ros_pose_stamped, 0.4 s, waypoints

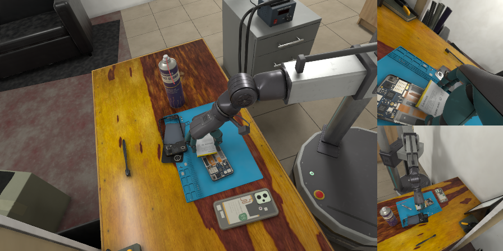R 440 -618 37, 1 -1 -100, 60 -80 1, 58, tips 15 10 122, 24 83 123, 7 83 123, -8 28 65, -17 31 57. Camera 762 -408 665, -47 -38 -80, -47 87 -13
pose: {position: {x: 0.4404, y: -0.6181, z: 0.0373}, orientation: {x: 0.949, y: 0.314, z: 0.005, w: 0.006}}
gripper: {position: 0.0578}
thumb: {thumb_x: 0.0154, thumb_y: 0.0105, thumb_z: 0.1222}
index: {index_x: 0.0240, index_y: 0.0833, index_z: 0.1231}
middle: {middle_x: 0.0067, middle_y: 0.0834, middle_z: 0.1229}
ring: {ring_x: -0.0079, ring_y: 0.0282, ring_z: 0.0652}
little: {little_x: -0.0169, little_y: 0.0307, little_z: 0.0571}

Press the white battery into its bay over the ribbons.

pose: {position: {x: 0.4413, y: -0.5993, z: 0.0368}, orientation: {x: 0.909, y: 0.416, z: -0.001, w: -0.001}}
gripper: {position: 0.0428}
thumb: {thumb_x: 0.0158, thumb_y: 0.0287, thumb_z: 0.1191}
index: {index_x: 0.0225, index_y: 0.0739, index_z: 0.1224}
middle: {middle_x: 0.0063, middle_y: 0.0715, middle_z: 0.1210}
ring: {ring_x: -0.0080, ring_y: 0.0282, ring_z: 0.0639}
little: {little_x: -0.0164, little_y: 0.0309, little_z: 0.0579}
